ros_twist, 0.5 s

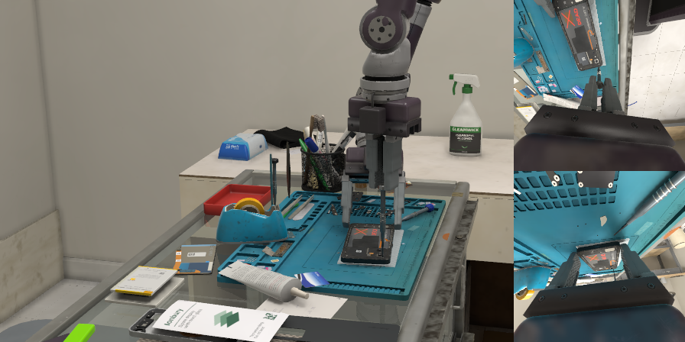R 402 74 25, -8 59 -80, -99 -14 0, 74. L 356 213 137, 0 0 -100, -96 29 0, 14. Base. Camera 121 1414 486, 33 -91 -26, -94 -33 -3

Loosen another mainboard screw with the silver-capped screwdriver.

right_twist: {linear: {x: 0.000, y: 0.000, z: 0.000}, angular: {x: 0.00, y: 0.00, z: 0.00}}
right_gripper: {position: 0.068}
left_twist: {linear: {x: 0.001, y: -0.001, z: 0.000}, angular: {x: -0.01, y: 0.02, z: 2.09}}
left_gripper: {position: 0.000}
cmd_vel: {linear: {x: 0.000, y: 0.000}, angular: {z: 0.000}}
